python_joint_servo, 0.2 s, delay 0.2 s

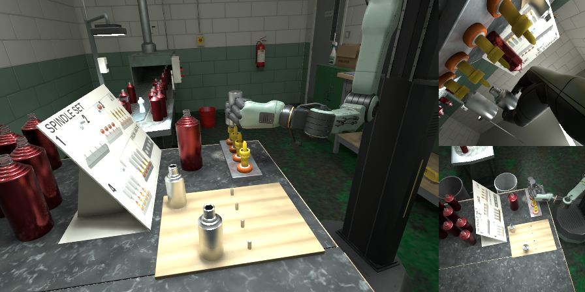R joints -28 0 102 -93 -70 -15, 577 -26 180, 17 -98 14, 99 17 0, 22, tips 19 27 148, 20 82 150, 8 54 76, -13 52 67. Torso joints 736. Base. Camera 849 704 391, -25 -88 -41, -96 29 -4
arm.servo_j([-0.489, 0.005, 1.773, -1.619, -1.223, -0.265])
arm.gripper.move(0.022)
arm.move_thumb(0.019, 0.027, 0.148)
arm.move_index(0.020, 0.082, 0.150)
arm.move_middle(0.008, 0.054, 0.076)
arm.move_ring(-0.013, 0.052, 0.067)
torso.move(0.736)
base.move(0.000, 0.000, 0.000)

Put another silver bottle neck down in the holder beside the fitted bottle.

arm.servo_j([-0.485, 0.004, 1.755, -1.619, -1.219, -0.243])
arm.gripper.move(0.007)
arm.move_thumb(0.022, 0.056, 0.141)
arm.move_index(0.024, 0.055, 0.141)
